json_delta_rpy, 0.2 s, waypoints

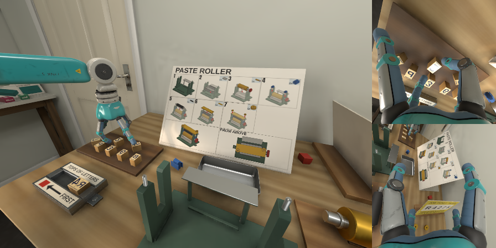R 419 -253 310, 47 75 -47, 83 -55 -5, 126, tips 0 -73 123, 72 0 123, 0 72 123, -72 0 123. L 467 401 47, -1 0 -100, 97 -25 -1, 44, tips 0 29 123, 94 0 111, 0 -29 123, -95 0 110. Camera 162 32 295, 84 31 -44, 35 -94 0

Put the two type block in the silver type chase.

{"right": {"position": {"x": -0.1, "y": 0.0, "z": 0.0}}, "left": {"position": {"x": -0.3, "y": -0.3, "z": -4.3}, "rotation": {"roll": 0.5, "pitch": 0.2, "yaw": -0.5}, "grip": 0.30, "thumb": {"thumb_x": 0.0, "thumb_y": -5.0, "thumb_z": 0.0}, "index": {"index_x": 2.0, "index_y": 0.0, "index_z": -2.0}, "middle": {"middle_x": 0.0, "middle_y": 6.0, "middle_z": 0.0}, "ring": {"ring_x": -1.3, "ring_y": 0.0, "ring_z": -1.2}}}
